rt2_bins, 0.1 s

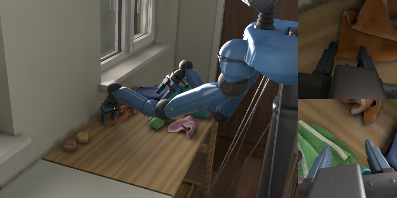R 559 -236 125, 54 20 -82, 68 -67 29, 69. L 756 10 35, 34 -25 -91, -50 -87 5, 46. Base. Camera -154 1469 875, 39 -84 -39, -90 -43 4

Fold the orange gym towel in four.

0 128 128 128 128 128 128 68 128 128 126 128 128 128 131 128 128 128
